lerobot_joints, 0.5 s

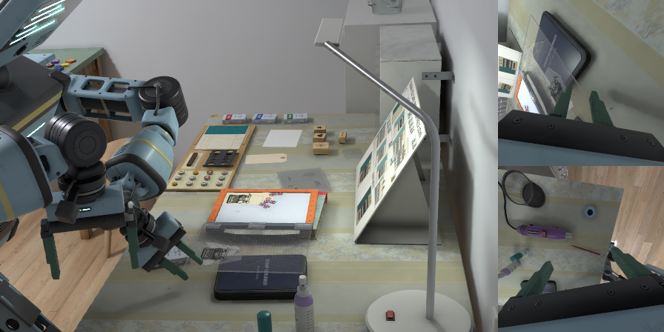R joints 141 66 -95 114 -76 102 -61, 438 -337 254, -2 -2 -100, -94 -35 2, 110. L joints 120 -4 -112 97 60 -95 46, 486 -16 53, 54 32 -78, -67 -40 -62, 34. Torso joints 373. Base. Camera 875 -1213 808, -19 90 -40, 98 17 -7
{"right_j1.pos": 140.9, "right_j2.pos": 65.7, "right_j3.pos": -94.5, "right_j4.pos": 114.5, "right_j5.pos": -75.8, "right_j6.pos": 101.5, "right_j7.pos": -60.7, "right_grip.pos": 100, "left_j1.pos": 119.7, "left_j2.pos": -3.8, "left_j3.pos": -112.3, "left_j4.pos": 97.0, "left_j5.pos": 59.7, "left_j6.pos": -95.1, "left_j7.pos": 46.1, "left_grip.pos": 31, "t1.pos": 372.9, "forward.pos": 0.0, "left.pos": 0.0, "turn_left.pos": 0.0}

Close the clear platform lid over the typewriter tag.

{"right_j1.pos": 141.1, "right_j2.pos": 65.6, "right_j3.pos": -94.4, "right_j4.pos": 114.4, "right_j5.pos": -75.6, "right_j6.pos": 101.7, "right_j7.pos": -60.7, "right_grip.pos": 100, "left_j1.pos": 124.6, "left_j2.pos": -1.2, "left_j3.pos": -111.4, "left_j4.pos": 105.3, "left_j5.pos": 56.1, "left_j6.pos": -98.2, "left_j7.pos": 57.1, "left_grip.pos": 31, "t1.pos": 371.4, "forward.pos": 0.1, "left.pos": 0.0, "turn_left.pos": 0.0}
